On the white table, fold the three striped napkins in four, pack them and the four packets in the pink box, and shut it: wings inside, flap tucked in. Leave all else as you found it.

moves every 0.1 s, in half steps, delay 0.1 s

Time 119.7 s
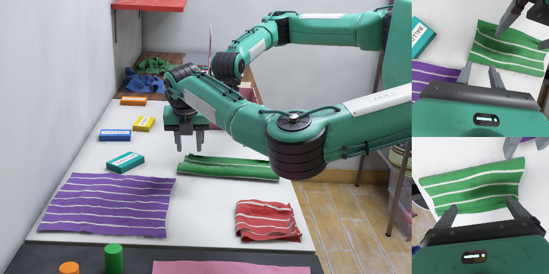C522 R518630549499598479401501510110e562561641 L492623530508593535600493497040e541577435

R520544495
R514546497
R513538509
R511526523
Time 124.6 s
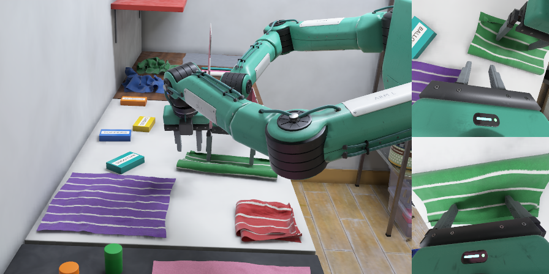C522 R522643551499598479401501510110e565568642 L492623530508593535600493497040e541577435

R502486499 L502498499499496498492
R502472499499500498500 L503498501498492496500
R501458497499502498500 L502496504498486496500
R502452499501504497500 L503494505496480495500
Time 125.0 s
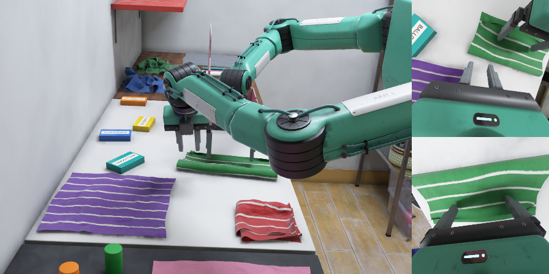C522 R522639551500598479401502510110e565567643 L492623531508594534600491501032e541577435

R506458499503514496500 L503492510493472495500
R511466499505526496500 L504492513492466493500
R517474498506532495500 L503492514493464495497
R524480499506532495500 L502492513493464495500e494488519
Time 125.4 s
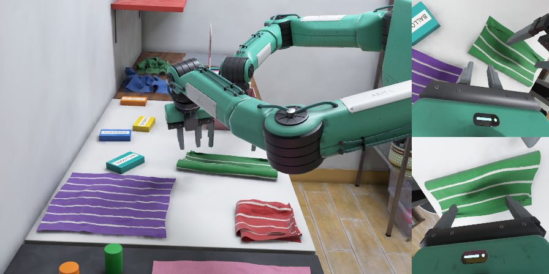C522 R524630551500598482404505527110e565563643 L492622534504595531595487527029e540576438

R528484498506534495500e496488497 L503494514495464494500e493488521
R530486499506534495500 L503494516493466495500
R530488499508532494500 L503494516493466495500
R530492501508532494500 L503496516493464495500
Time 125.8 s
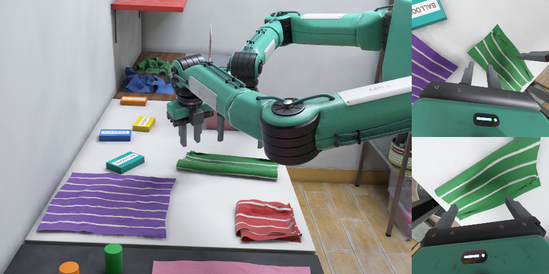C522 R530628551500599487414506550110e564561643 L493621537501596526584485551029e539574442

R526496498507534496500 L504498518495468494500
R524498499506534499500 L502498519495472494500
R524498499506534499500 L505500520497474495500
R524498499507536501500 L505502520497474495500
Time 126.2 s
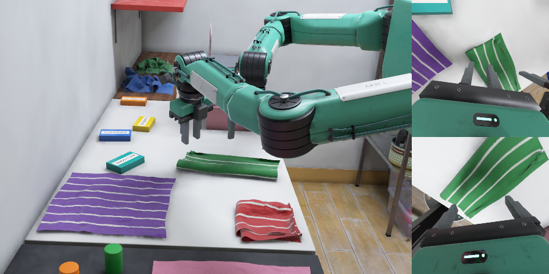C522 R535627551499600493429505570110e564561643 L493621542500597523570484570029e539573448

R524500499509536500500 L505504520496474495500
R522500500509536500500e491496491 L504504522496476497500
R522500500507536501500 L504508522498476496500
R524500499507536501500 L507508523497474495500
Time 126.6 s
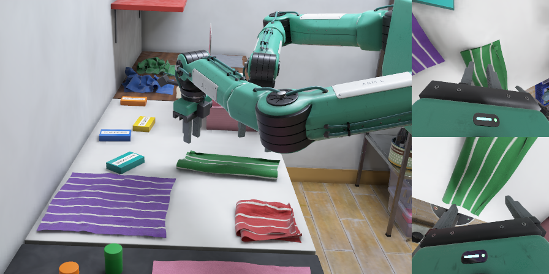C522 R540628552497600499451499587110e563561642 L494623547499598520555483582029e539574454

R525502501509536500500 L504510522496474495500
R523502502509536500500 L505510524496474497500
R523504502506536499500 L505512524498474496500
R524504499506536499500 L506512526497476495500e503500538
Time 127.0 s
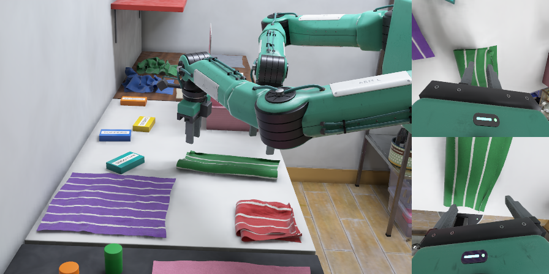C522 R544628552498600505473494596110e562562640 L494625552499598518539484591029e539574459

R524504499507536501500 L506514526497476495500e502498541
R523506502509534500500 L507514528497476495500
R521506501507530501500e493504490 L507514523498478496500
R518506500504526500500e496504491 L505512520497482499500
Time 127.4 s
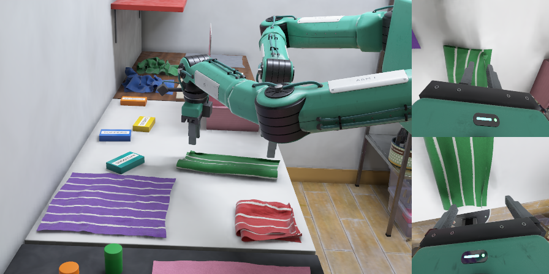C522 R548630553500599511499489599110e561564638 L495629558500599515522485596029e540574467

R513504498504520500500e496502495 L504510513497486499500
R509502500504514500500e496506493 L503506510499490498500
R506500499e499506498
R504500498e501502502 L502498499
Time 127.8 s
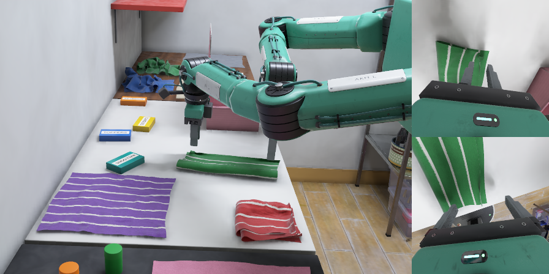C522 R551631553501599514512486598110e559565637 L496631561500599514512486598029e541575472

hold
hold
R504504500496500502492 L502504499496500502497
R509510500494502501500 L503510501494500501500
R512520503492502502492 L504518503491502500500
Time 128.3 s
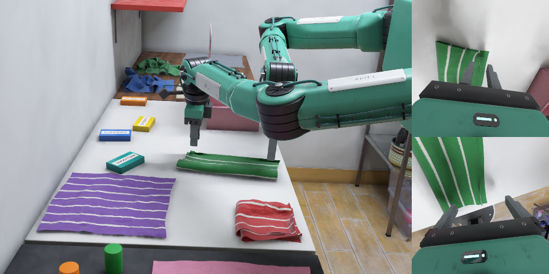C522 R551632553501599513512487598109e560565637 L495632561500599513512487598026e542575473

R510526502490502503492 L503524501491502500500
R505532502 L504528498494502501500
R502532499497500499492 L504528498
R503526496 L501522497
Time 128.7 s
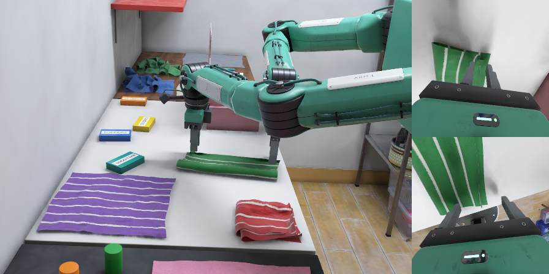C522 R552637554500600507514493599094e564569641 L496637562500600507513493599026e543576477

R503516496500500500492 L501514497
R502506499 L502506499
R502502499501500502492
hold
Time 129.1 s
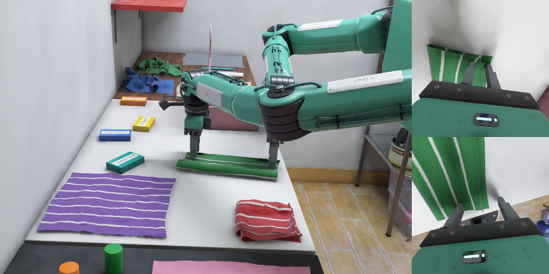C522 R552641554500600507514493599078e564571641 L496641562500600507514493599026e544578478

R502498499500500500492 L503498496
hold
R501498497500500500492
R503498496500500500497 L502498499500500500497
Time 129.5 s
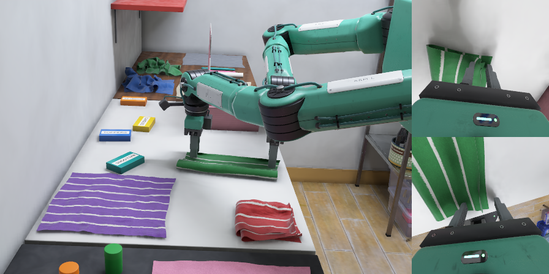C522 R552642554500600507514493599062e564571641 L496641562500600507514493599026e544578478

R504498498500500500497
R502498499500500500497 L504496498500500500497
R502498499500500500497 L503496496500500500497
R501498497500500500497
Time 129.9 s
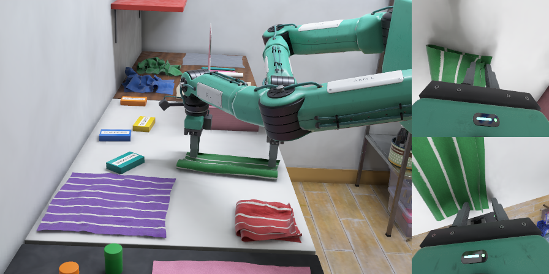C522 R553642554500600507514493599051e564571641 L496641562500600507514493599022e544578478

L501498497500500500497
R502498499500500500497 L502498499
L502498499500500500497
R502498499501500502497
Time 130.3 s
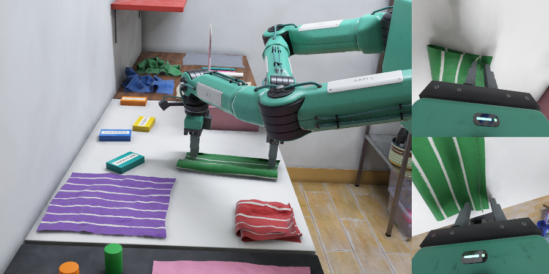C522 R552642554500600507514493599045e564571641 L496641562500600507514493599017e544578478

L504498498500500500497
R503498496500500500497
L504498498501500502497
R502498499500500500497
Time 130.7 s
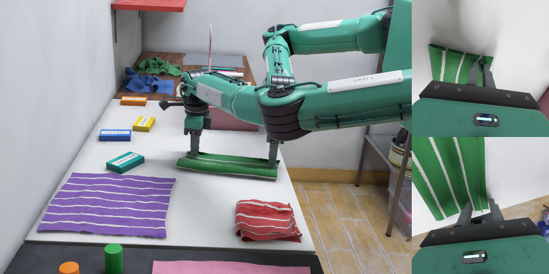C522 R553641554500600507514493599039e564571641 L496641562500600507514493599011e544578479

L501498497500500500497
R502498499500500500497
hold
R501498497500500500497
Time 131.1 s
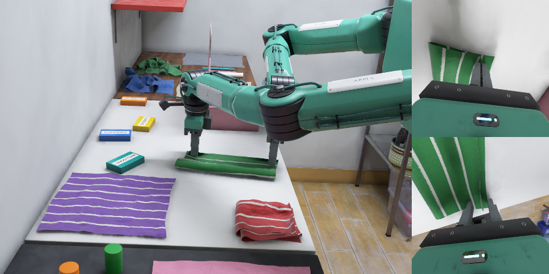C522 R553641554500600507514493599033e564571641 L496641562500600507514493599002e544578478

hold
R502498499500500500497
hold
R502500499500500500497
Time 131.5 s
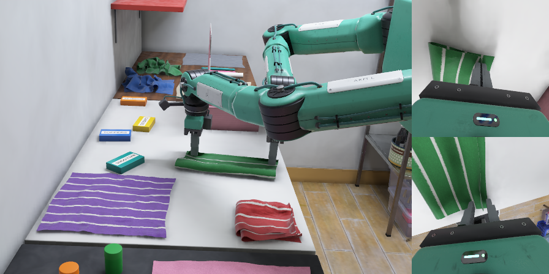C522 R552641554500600506514494599027e564571641 L496641562500600507514493599002e544578478

hold
R503498496501500502497
hold
R502498499500500500497
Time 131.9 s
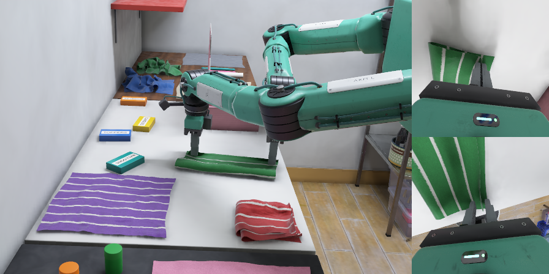C522 R553642554500600507514494599021e564571641 L496641562500600507514493599002e544578478

hold
R502498499500500500497
hold
R501498497500500500497
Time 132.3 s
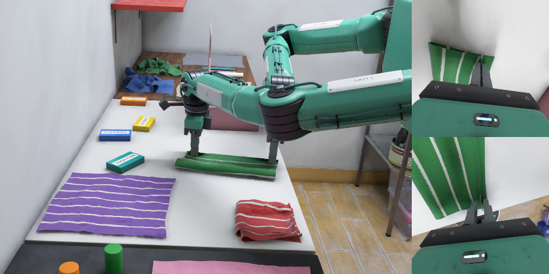C522 R553642554500600506514494599015e565571641 L496641562500600507514493599002e544578478

hold
R502498499500500500497
hold
R502498499500500500497
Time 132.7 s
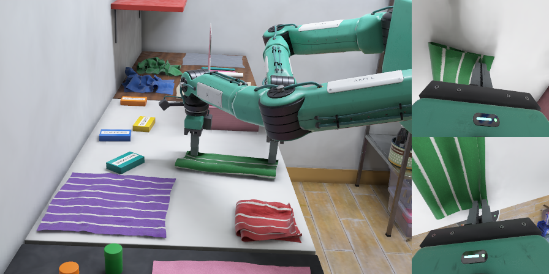C522 R552642554500600506514494599008e565571641 L496641562500600507514493599002e544578478

hold
R501498497501500502497
hold
hold
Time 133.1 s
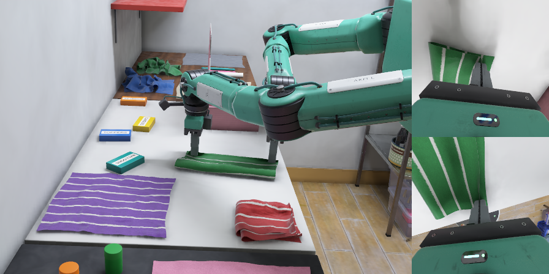C522 R552641554500600506514494599002e565571641 L496641562500600507514493599002e544578478

R504498498502500499507
hold
R501498497500500500500
hold
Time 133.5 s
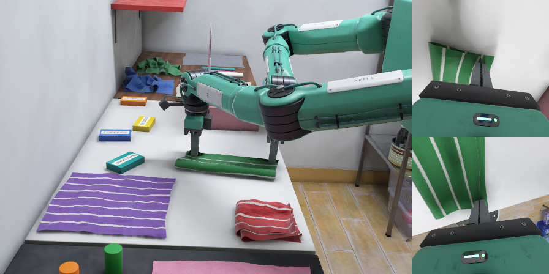C522 R553641554500600507514493599002e564571641 L496641562500600507514493599002e544578478

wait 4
R502494499 L503492496
R503486496 L503484496
R502478495 L502476495
R502472495e493480499 L502470495
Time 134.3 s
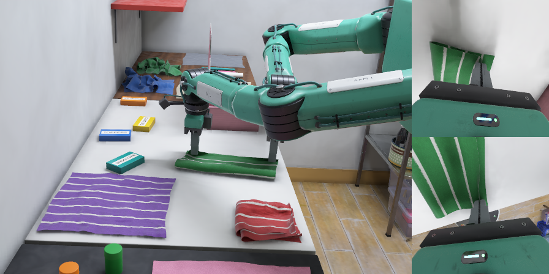C522 R552640554500600507514493599002e564571641 L496640562500600507514493599002e544578478

R502470495 L502468495502500499500
R503472496 L502470499
R503484505497500499500 L504484507496500500500
R503498516493500499500 L504496518491500500500
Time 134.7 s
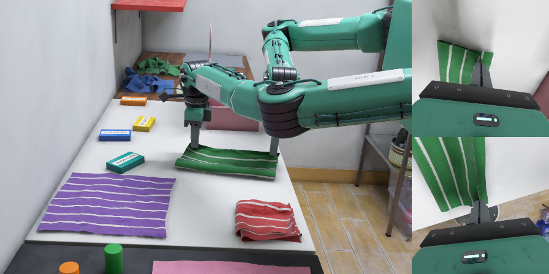C522 R553634553500600507514494599002e564567642 L495633561500600507514493599002e543575478

R506508522491500500500 L507506523489500501500
R505512520491500500500 L506510522492500502500
R504518513 L505516515
R503522510 L502520508
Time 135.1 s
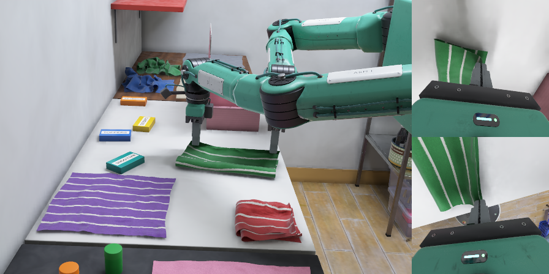C522 R553636557500600501514499599002e569568647 L496635566500600501514499599002e545574486

R502520504 L502518504
R503514501 L503514501
hold
hold
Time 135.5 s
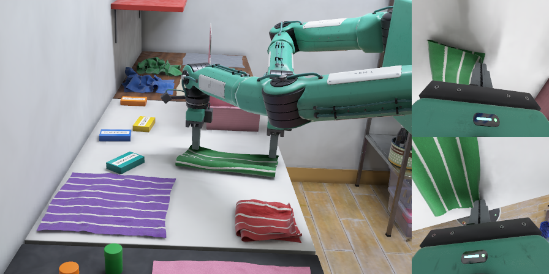C522 R553640559501600500514500599002e571570648 L496640567500600500513499599002e547576489

R502498499
hold
R502498499500500500518 L502498499500500500518
hold
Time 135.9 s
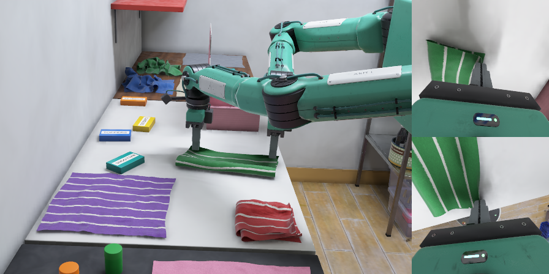C522 R553640559501600500514500599002e571570648 L496639567500600501514499599002e547576489

hold
hold
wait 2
R501486497501498502520 L503486496500500500520
R501472497 L503472496e496482500
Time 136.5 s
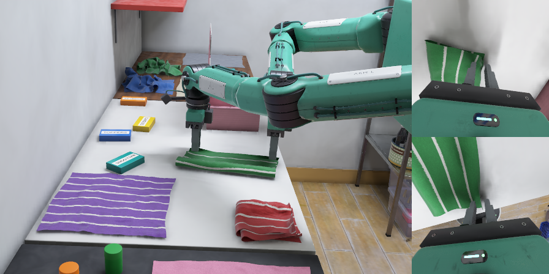C522 R553640559501600500514500599020e571570648 L496639568500600500514500599020e547575489

R503456496 L502458495
R501448497498496501500 L503452492501504502500
R498452496498482501500 L500456487504516503500
R496464495500470500500 L498464479506528504500
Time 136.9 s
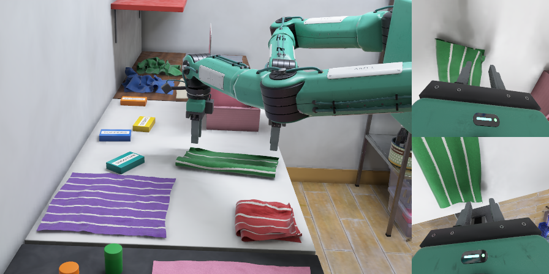C522 R553631559500600499510501599040e571566649 L496631567499600501516499599040e545571487

R490472494500464500500 L499468470508532503500
R486474494498462501500e495478498 L499472461510534502500
R484476494498462501500 L499476456510534502500
R482480495501464502500 L498478454510534502500
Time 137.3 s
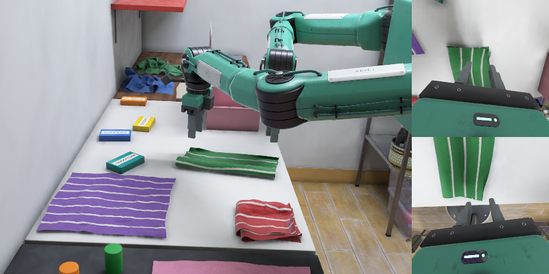C522 R551625558499600498483501599040e570561649 L496625560498600507540494592040e541570475

R480484496501464502500 L497480453509534505500e488494439
R478486495498464501500 L498484450509534505500
R475488494498464501500 L500486453508534503500
R473490495500462500500 L500490458510532502500
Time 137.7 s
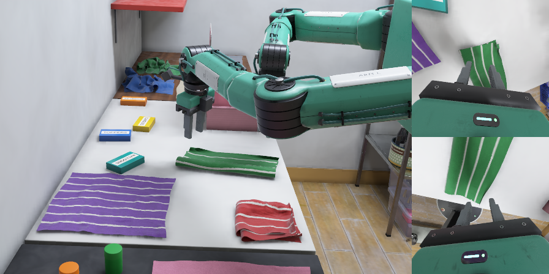C522 R546622557499600497457502590040e569559648 L495621550498599515562490578040e538570461

R470494499500462500500 L499492467510534502500
R470496499498464501500 L498496472509534505500
R468496498498466501500 L497496479510534506500
R462498499500468500500 L498498483512534505500
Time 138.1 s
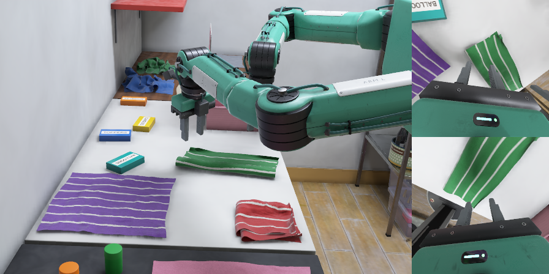C522 R539621557500600496434503575040e568558647 L494620544500598522580487559040e538571451

R455498500502470499500e484490486 L498500483512534505500
R450498502500470500500 L498502483512534507500
R445498502500468500500 L497502486512534507500
R441500502500468500500 L498504487512534507500
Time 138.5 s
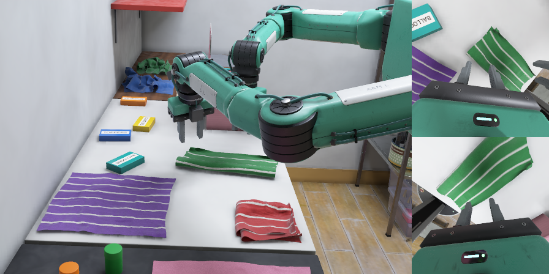C522 R527621558502600496417504555040e564556644 L493620540502595531594487532040e540575443

R435498503500470500500 L498508487512534507500
R430500503500468500500 L499510489512534507500e505510487
R427500505500468500500 L498510492512534507500
R425500506501470502500 L498510492512532507500
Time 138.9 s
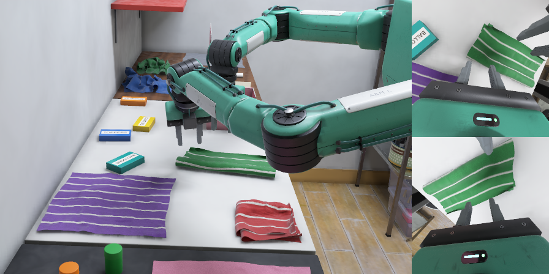C522 R512622559504600496406505534040e560556639 L492623538506592539599491506040e541577440

R433500504501474502500 L499512494510528506500
R444500503502478499500e478498468 L500512496509524505500
R457500503502484499500e479494470 L502508499506520504500
R470500501501488502500 L502506499504514505500
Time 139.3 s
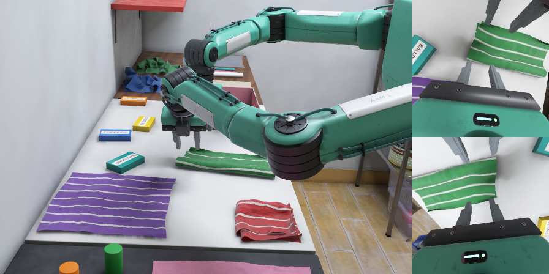C522 R500622560505600497402505519040e556557634 L491625537511590543599494488040e542580439

R485498501
R496496500 L502498499
hold
hold
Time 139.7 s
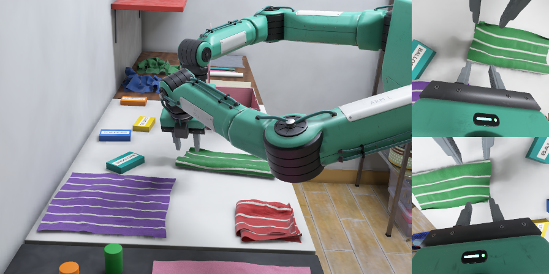C522 R496622560504600498401505515040e555556632 L491626538511589544599496484040e542581439

R499512503500502500500 L494506505502502499500
R496526506500504500500 L486514513502506499500
R494542510500508500500 L483526520500508500500
R494552510500510500500 L483536520501508502500
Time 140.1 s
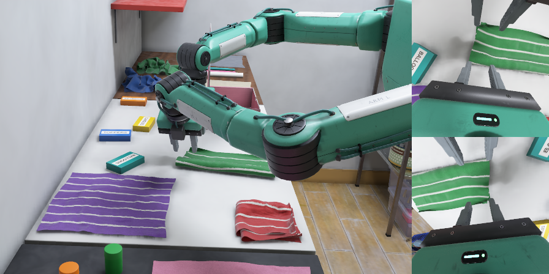C522 R495626561504600498402505517040e555557631 L489628540513589544598495481040e542581442

R496560506 L489544514501506502500
R498558501500504500500 L495544509501504502500
R501546497 L500536504
R502532495 L501526502
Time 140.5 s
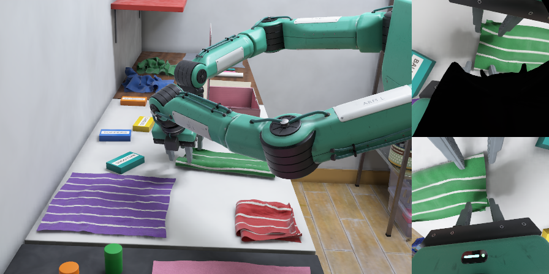C522 R494640562505600497403505522040e555565630 L487639543514589544597496477040e543586450

R503514496 L502512499
R504504498
R502498499
hold
hold
